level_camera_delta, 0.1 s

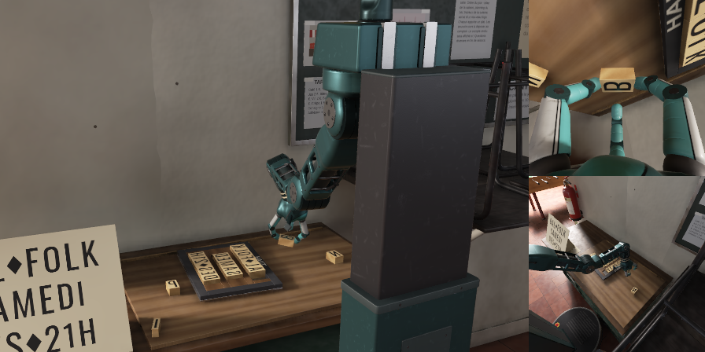R 81 674 1675, -8 90 42, -74 -34 58, 50, tips 0 -34 152, 31 18 152, -26 15 151. Base. Camera 765, 0 28 96, 100 -1 0

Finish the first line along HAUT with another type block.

R484499491501544512485t500504499i495497499m500500500 B500500500
